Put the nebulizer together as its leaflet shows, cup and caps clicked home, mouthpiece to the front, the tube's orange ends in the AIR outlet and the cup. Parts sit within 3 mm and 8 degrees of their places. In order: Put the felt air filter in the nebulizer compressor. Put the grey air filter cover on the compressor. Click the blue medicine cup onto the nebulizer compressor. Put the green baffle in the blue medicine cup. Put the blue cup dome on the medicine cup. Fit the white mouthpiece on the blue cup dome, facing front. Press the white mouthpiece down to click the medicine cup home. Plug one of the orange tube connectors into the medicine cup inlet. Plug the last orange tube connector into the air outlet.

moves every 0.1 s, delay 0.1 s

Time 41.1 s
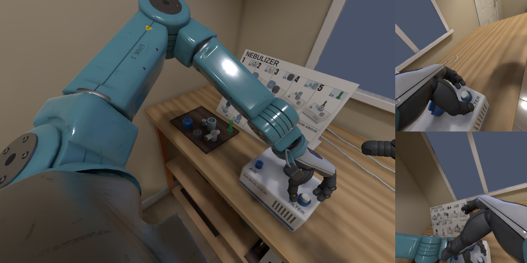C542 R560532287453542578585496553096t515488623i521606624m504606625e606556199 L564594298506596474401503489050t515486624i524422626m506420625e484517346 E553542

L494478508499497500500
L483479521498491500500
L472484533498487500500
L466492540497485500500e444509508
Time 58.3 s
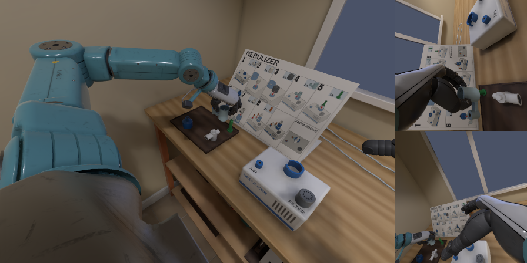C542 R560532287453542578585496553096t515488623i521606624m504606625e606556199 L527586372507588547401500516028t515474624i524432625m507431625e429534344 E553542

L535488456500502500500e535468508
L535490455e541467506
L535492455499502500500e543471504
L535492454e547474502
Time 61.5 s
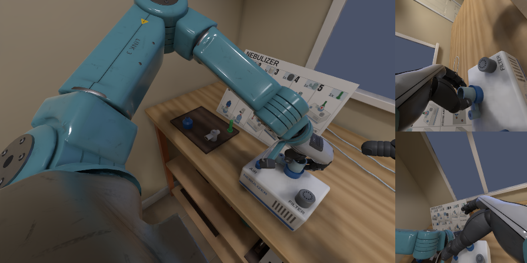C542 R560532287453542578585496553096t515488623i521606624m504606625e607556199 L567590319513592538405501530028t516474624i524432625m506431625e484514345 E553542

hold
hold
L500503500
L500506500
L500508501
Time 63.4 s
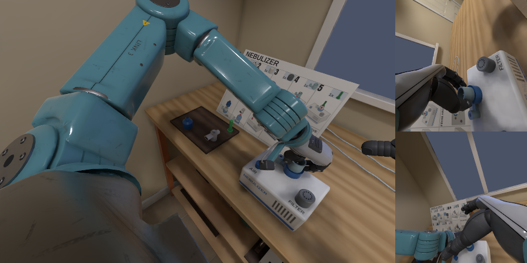C542 R560532287453542578585496553096t515488623i521606624m504606625e607556199 L567591319513592538405501531031t516476624i524431626m507430625e484514345 E553542

L500497500i500498500m500498500
L500489500t500506500i500495500m500495500
L499481501t500508500i499491500m500492500
L495475509499497501500i500494500m500495500e484487499
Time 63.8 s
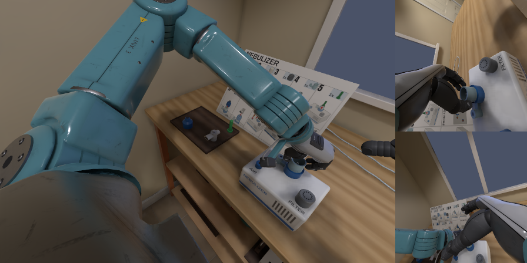C542 R560532287453542578585496553096t515488623i521606624m504606625e606556199 L567587319513592538405501530038t515480624i524427626m507426626e483513345 E553542

L490473521497493501500t500503500
L484482535496489501500
L479494545496487501500
L477503549496486501500
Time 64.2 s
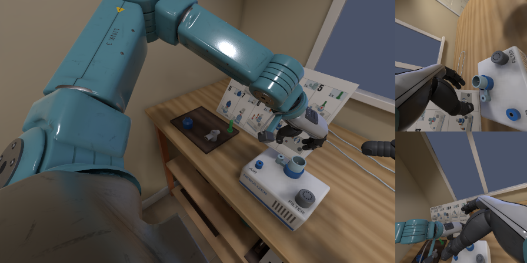C542 R560532287453542578585496553096t515488623i521606624m504606625e607556199 L562579329508593535402501520047t515484624i524422626m507422626e474509345 E553542

L476506550495486501500
L476510549495486501500e471517506
L477511549496486501500e474517505
L477514549496487501500e478518504
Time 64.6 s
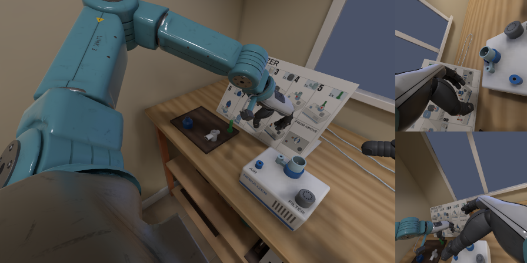C542 R560532287453542578585496553096t515488623i521606624m504606625e607556199 L552582350501596529400501500047t515484624i524422626m507422626e461514348 E553542

L477515549496487500500
L477517548496486499500
L478518547496486499500
L479520543496487499500
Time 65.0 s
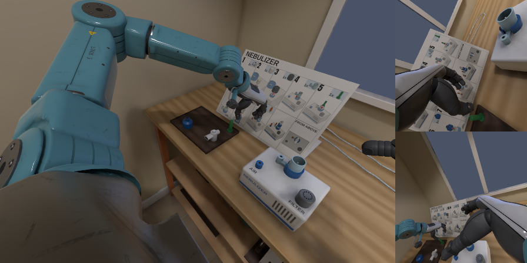C542 R560532287453542578585496553096t515488623i521606624m504606625e607556199 L543588370496597523402500480047t515484624i524422626m507422626e452520349 E553542

L482521538496488499500
L487520527497491500500
L492517517499494500500
L496511507500497500500
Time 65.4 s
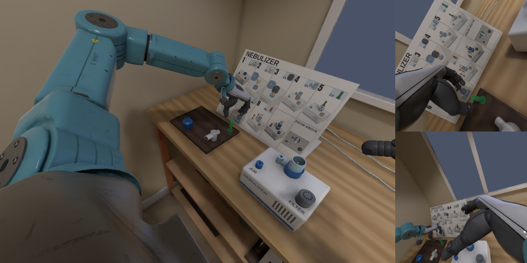C542 R560532287453542578585496553096t515488623i521606624m504606625e607556199 L536597383493598516406499466047t515484624i524422626m507422626e450525350 E553542

hold
L500501500500499500500
hold
hold
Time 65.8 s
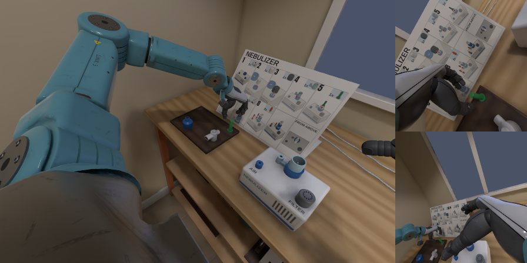C542 R560532287453542578585496553096t515488623i521606624m504606625e607556199 L535599384493598516407500463047t515484624i524422626m507422626e451525350 E553542

hold
L501507500t500494500i500506500m500506500
L501515499500501499500
L501518499i500506500m500506500e507499501
L501516500t500496500i500504500m500504500e508499501
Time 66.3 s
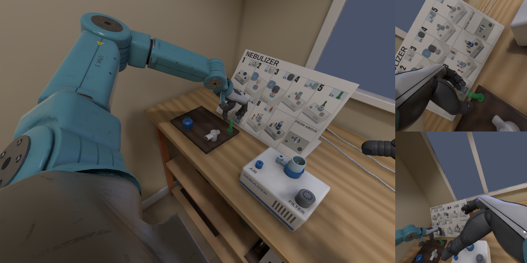C542 R560532287453542578585496553096t515488623i521606624m504606625e607556199 L536602384494598516407500464039t515480624i524426626m507426626e452526350 E553542

L501509500i499503499m500502499
Lt501488498i499507499m499506498
Lt500500499i500501500m500501500
Lt500493498i500504499m500504499
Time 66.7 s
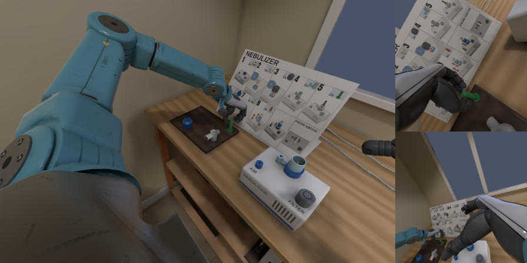C542 R560532287453542578585497553096t515488623i521606624m504606625e606556199 L536606384494598516407500464029t515475624i524431625m506431625e454526350 E553542

Lt499504501i500498500m500498501
Lt500497501i500505500m500504500
Lt500493501i500509501m500509501
Lt500498500i500501500m500501500
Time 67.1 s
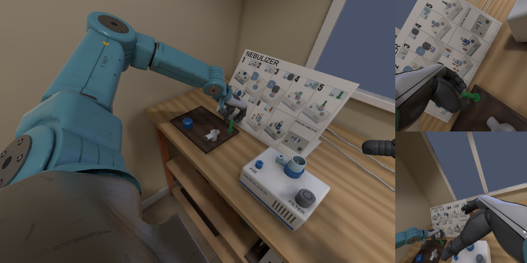C542 R560532287453542578585496553096t515488623i521606624m504606625e606556199 L536606384494598516407500464026t515473624i524433625m506432625e454526351 E553542

Lt501486496i499505498m500507497
Lt500498500i500503500m500503500
Li500503501m500503501
Lt499504501i500498500m500498501
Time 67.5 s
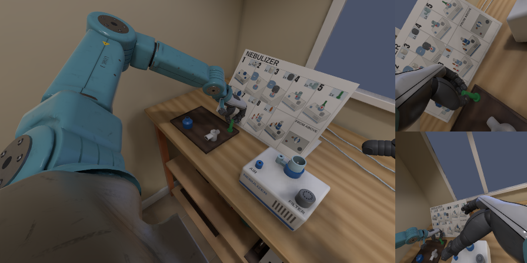C542 R560532287453542578585496553096t515488623i521606624m504606625e607556199 L536606384494598516407500464009t516464622i523440624m506440624e454526351 E553542

Lt501490497i499503498m500503498
Lt503474490i498512495m499513494
Lt504469486i498516494m499516493
Lt502475489i498514495m499514494
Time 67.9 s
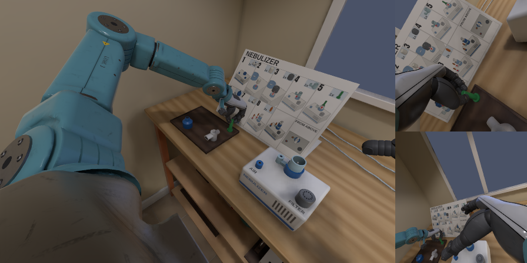C542 R560532287453542578585496553096t515488623i521606624m504606625e607556199 L536606384494598516407500464006t516462623i523441624m506441624e454526351 E553542

Lt501483493i498509497m499510496
L500495499t501485494i498507498m499509496
L501485499500502500500t501487495i498506498m500508496
L503474493500505500500t500489496i499506498m501507497
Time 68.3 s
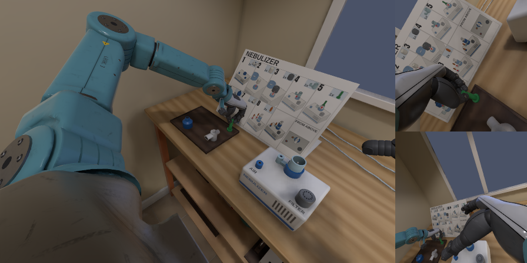C542 R560532287453542578585496553096t515488623i521606624m504606625e606556199 L536605384494598516407500464004t516461623i523442624m505442625e453526350 E553542

L508466484500509500500t500491497i499505498m501506497
L513463473500512500500t500492497
L517464465500514501500
L519467460500515501500i499504499m499505498
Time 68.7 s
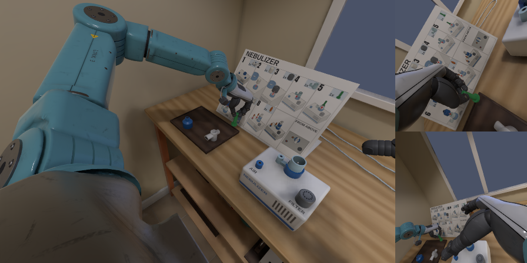C542 R560532287453542578585496553096t515488623i521606624m504606625e607556199 L539592378496598517403501475005t516462623i523442624m507441625e451521349 E553542

L521470457499515500500t500489496m499506498
L522473456499514500500t500485495i499506498m499508497
L522475455500514500500t500485494i499507497e514488498
L522477454500515500500t499491497i499504498m500506497
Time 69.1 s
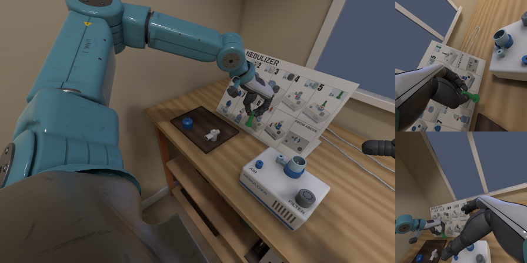C542 R560532287453542578585496553096t515488623i521606624m504606625e607556199 L547579360500598517400500496005t516462623i523442625m506442625e454515347 E553542

L523480453499515500500t499493497
L523483452499515500500t500492497
L524485451500515500500i499504499m500505498
L523489453500514500500t500489497m500505498
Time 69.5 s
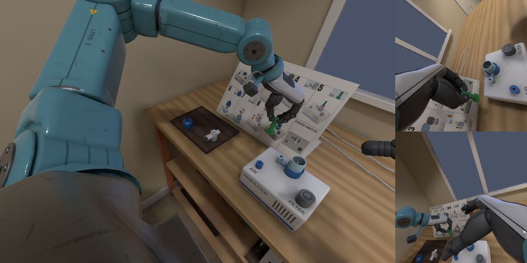C542 R560532287453542578585496553096t515488623i521606624m504606625e607556199 L557571341503598517402500517005t516463623i523443624m506442624e462509346 E553542

L522495455499513500500t500488496i499505498m500506497
L518503463499511500500t500489496i499505498
L512510475500509500500t499490496m500506497
L506511487500506500500
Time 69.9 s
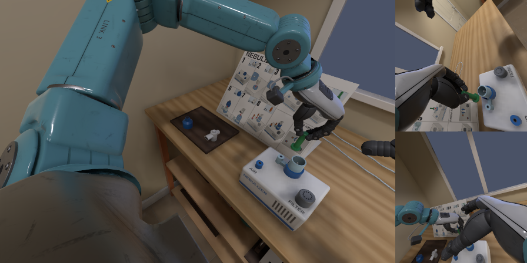C542 R560532287453542578585496553096t515488623i521606624m504606625e606556199 L566569323506598516406500535005t516462623i523442624m506442625e473504343 E553542

L502507496t499491497i499504499
hold
hold
hold
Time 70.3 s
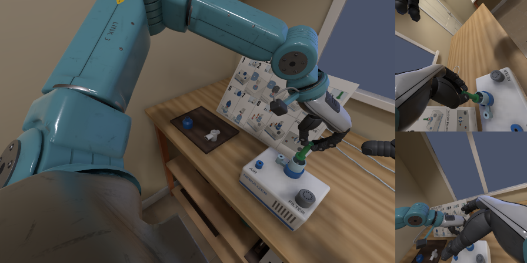C542 R560532287453542578585496553096t515488623i521606624m504606625e607556199 L567572319507598516408499540005t515462623i523442625m506441624e476505343 E553542

L500501500498500499500
L499502500496500499500
L499502501496500499500
L499502501496500499500
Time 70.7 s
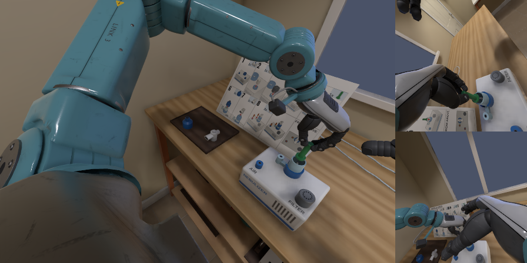C542 R560532287453542578585496553096t515488623i521606624m504606625e606556199 L567572319507599514408501540005t515462623i523442625m506442624e476506344 E553542

L499503501496500499500
L499503500496500499500
L500504500
L500506500
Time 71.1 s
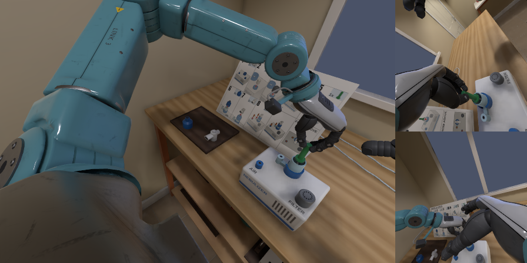C542 R560532287453542578585496553096t515488623i521606624m504606625e607556199 L567573319509599508408505540005t515462623i523442625m506442624e474509345 E553542

L500508500
L500510500
L500512500
L500513500
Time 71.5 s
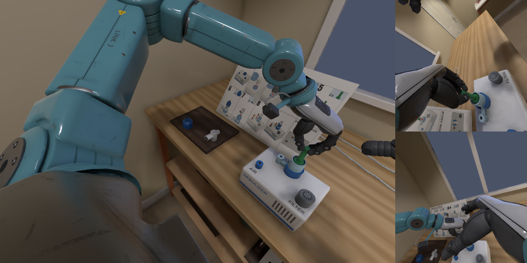C542 R560532287453542578585496553096t515488623i521606624m504606625e607556199 L567576319509599507408505540005t515462623i523442625m506442624e475510346 E553542

L500514500t499491497m500505498
L500514500
L500513500
L500511500
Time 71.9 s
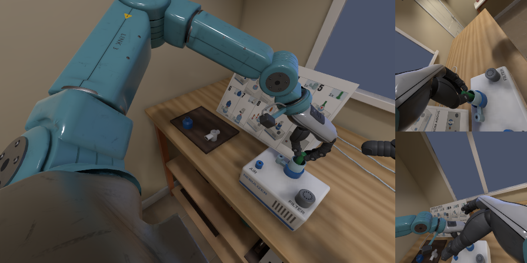C542 R560532287453542578585496553096t515488623i521606624m504606625e607556199 L567582319509599507408505540005t515462623i523442625m506441625e476512346 E553542

L500507500
L500503500
Lt500492497
hold
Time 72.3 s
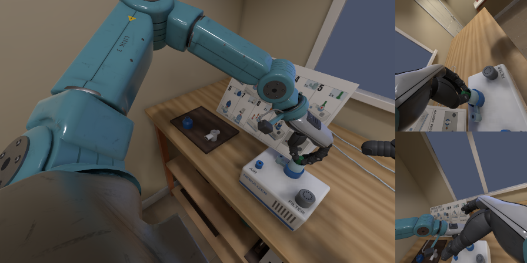C542 R560532287453542578585496553096t515488623i521606624m504606625e607556199 L567585319509599507408505540005t515462623i523443625m506441625e477513346 E553542

hold
Lt500496499i500502499m500503499
L500499500t500499500i500499500m500500501
L500498500t500501500m500499500
L500496500t500501500i500498500m500498500
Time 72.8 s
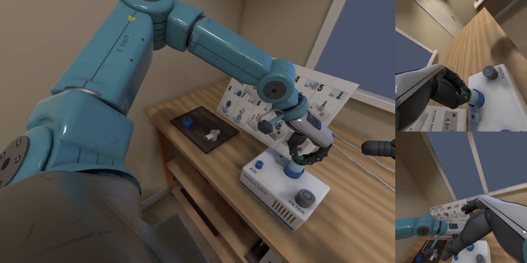C542 R560532287453542578585496553096t515488623i521606624m504606625e606556199 L567585319509599507408505540007t515463623i523442624m506441625e477512346 E553542

L500488500t500502500i500498500m500498499
L497479502500499500500t500503500i500497500m500497500
L486476512502497499500t500510500i500491500m500491500
L474479523504494499500t500515501i500485501m500486501e463499503
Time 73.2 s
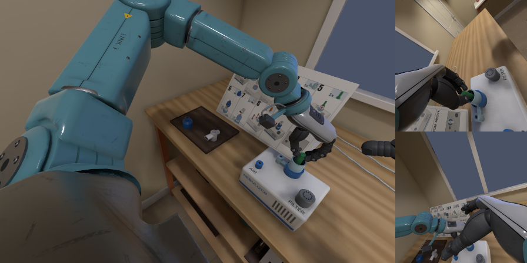C542 R560532287453542578585496553096t515488623i521606624m504606625e606556199 L566580319509599507408505540011t515465624i523440625m506438625e475511346 E553542

L465489533505492499500t500519501i500481501m500483500
L460499538505492499500t500517501i500484501m500485500
L458506539505492500500
L458509538506492500500
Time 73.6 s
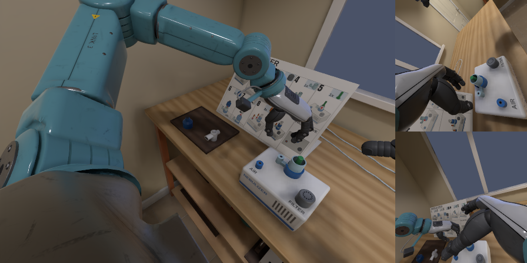C542 R560532287453542578585496553096t515488623i521606624m504606625e607556199 L554575332510598515405505531048t515484625i523421626m506421625e457513347 E553542

L458512538506492500500
L458513538506492501500
L459514539506492501500
L460515538506492501500
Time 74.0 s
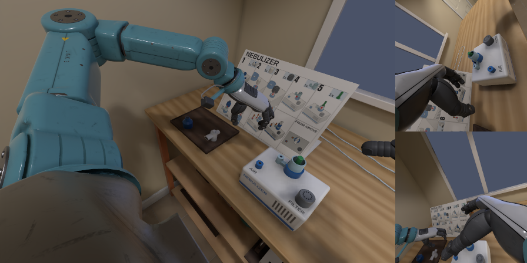C542 R560532287453542578585496553096t515488623i521606624m504606625e607556199 L536580348509597523402504520058t515489625i523417626m506417625e438525346 E553542

L459516538506492501500
L459516538506492501500
L459518538506492501500e475541481
L460518539506492501500e479535480
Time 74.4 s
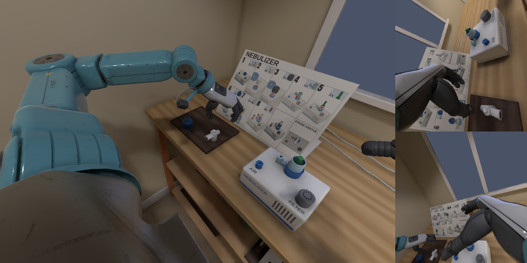C542 R560532287453542578585496553096t515488623i521606624m504606625e607556199 L519586365505595532400503509058t515489625i523417626m506416625e423544340 E553542

L460519539506491502500e483529481
L461519537506491502500e486525482
L462520535506492502500e488520483
L466520532505493501500e491516486
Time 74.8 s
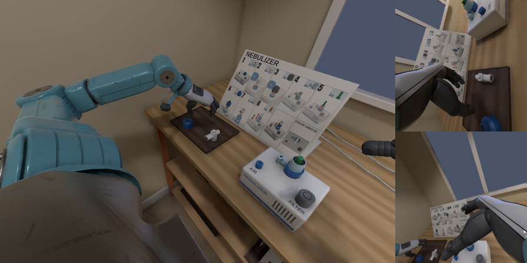C542 R560532287453542578585496553096t515488623i521606624m504606625e607556199 L503594381500592540400501498058t515489625i523417626m506416625e415557332 E553542

L474517525504495501500
L482514517503496501500
L491508509
hold
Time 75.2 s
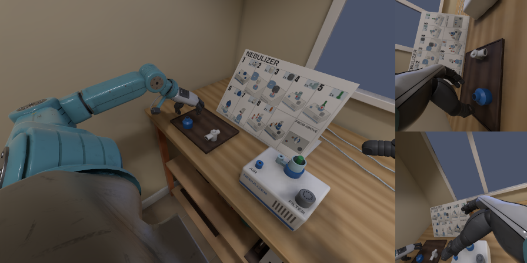C542 R560532287453542578585496553096t515488623i521606624m504606625e607556199 L491600392496589545401500490058t515489625i523417626m506416625e412562328 E553542

hold
hold
hold
L500509500501500500500
L501518500
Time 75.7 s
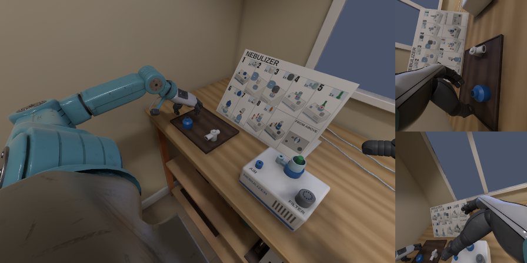C542 R560532287453542578585496553096t515488623i521606624m504606625e607556199 L490602392495589545401500489058t515489625i523417626m506416625e412562327 E553542

L501524500
L501524499
L501522499
L501519500
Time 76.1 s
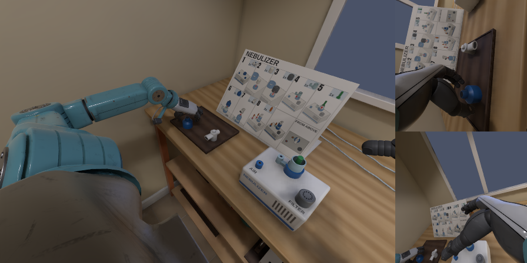C542 R560532287453542578585496553096t515488623i521606624m504606625e606556199 L491611392495589546401500489058t515489625i523417626m506416625e412563327 E553542

L500511500
hold
hold
hold
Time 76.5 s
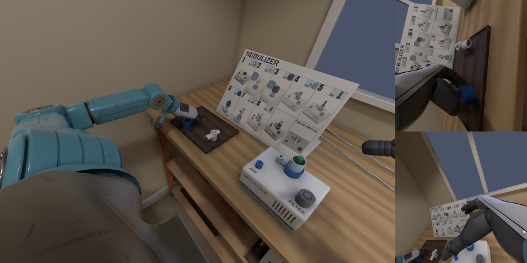C542 R560532287453542578585496553096t515488623i521606624m504606625e607556199 L491615392495589546401500489058t515489625i523417626m506416625e413564327 E553542

Lt500497500i500501500m501503500
Lt500495500i500504500m501505500
Lt500494500
Li500504500m500505500
Lt500496500i500505500m500505500
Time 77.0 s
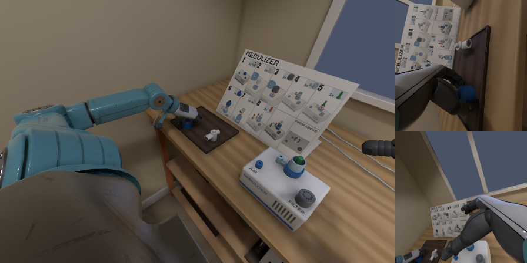C542 R560532287453542578585496553096t515488623i521606624m504606625e607556199 L491615392495589546401500489049t515485625i523420626m507421625e412564327 E553542

Lt500496500i500505500m500505500
Lt500496500i500506500m500505500
Lt500495500i500506500m500505500
Lt500500499i500507500m499500500
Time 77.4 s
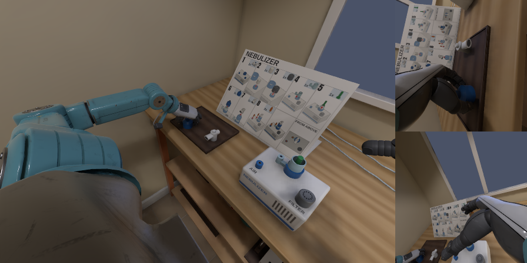C542 R560532287453542578585496553096t515488623i521606624m504606625e607556199 L491615392495589546401500489041t515481625i523426626m507426625e412564327 E553542

Lt500493499i500504499m500503499
Lt502479495i499509497m499509497
Lt503467490i499514496m500514495
L500499500t503474493i499512497m500511496
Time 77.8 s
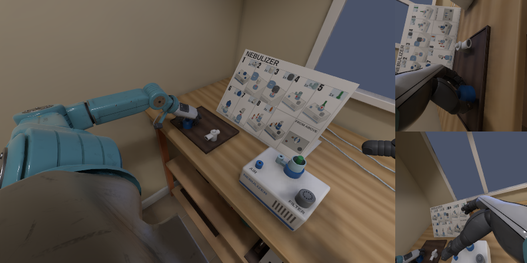C542 R560532287453542578585496553096t515488623i521606624m504606625e607556199 L491615392495589546401500489037t515480624i524428625m506428625e412564327 E553542

L501491500500501500500t502474493i498514497m500512496
L503481498500502500500m499513496
L510472490500506500500t502473493
L518468481500510500500t503473492i498515497
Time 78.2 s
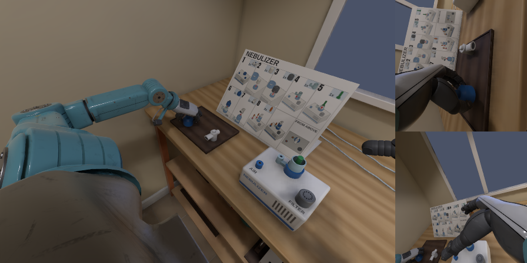C542 R560532287453542578585496553096t515488623i521606624m504606625e607556199 L492610391496589546400500491036t515479624i524428625m506428625e412564327 E553542

L526468474500513500500t503472492m500513496
L532470471500514500500t503470491i498516496m500514495e507483513
L534473468500514500500t503468490i498517496m500515495
L535476466500514500500t503466489i498518495m500516495
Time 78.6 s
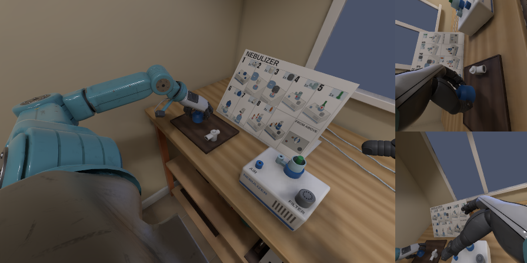C542 R560532287453542578585496553096t515488623i521606624m504606625e607556199 L503597381505588546400500510036t515479624i524428626m506428625e414560330 E553542

L535478466499514500500t503465488m500516494
L536479466499514500500
L536480465499514500500i498518495
L537481465500514500500
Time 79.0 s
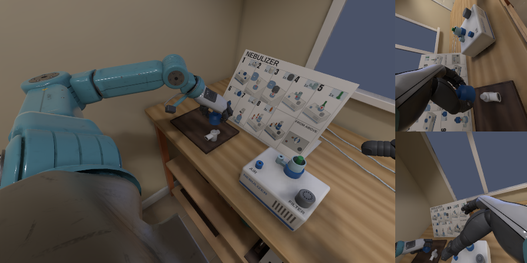C542 R560532287453542578585496553096t515488623i521606624m504606625e607556199 L518588366513589544404499530036t515479624i524428626m506428625e419550337 E553542

L537483465500514500500
L537484465500514499500e530456514
L537484464499515499500e534459511
L538485464499515500500e538464510
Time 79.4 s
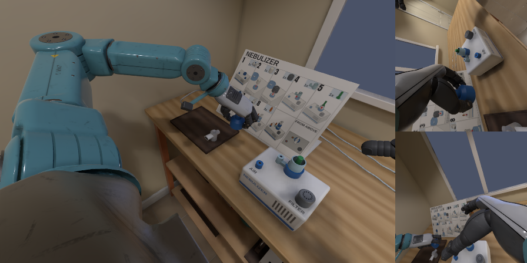C542 R560532287453542578585496553096t515488623i521606624m504606625e606556199 L534581351522589541412499548036t515479624i524428626m506428625e431532344 E553542

L539486464499514500500e542466507
L539488463499514499500
L538490464500514499500
L538492464500514499500
